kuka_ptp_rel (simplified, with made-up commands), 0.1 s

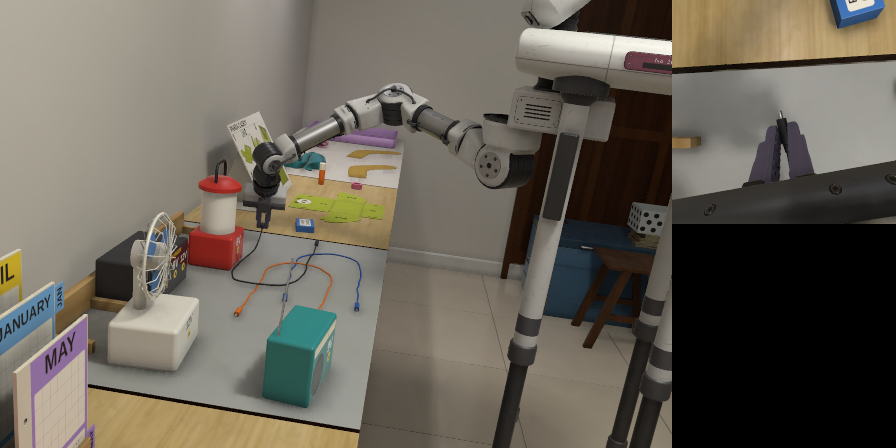R joints 31 106 -121 85 -95 72 -60, 854 -33 838, 20 -39 -90, -90 -43 -1, 10. Torso joints 635. Base. Camera 81 1518 1367, 33 -90 -28, -92 -37 11

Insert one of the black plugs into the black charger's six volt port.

PTP_REL {A1 -0.18, A2 0.91, A3 0.50, A4 3.71, A5 -1.06, A6 -0.59, A7 0.45}
GRIP(0.2)
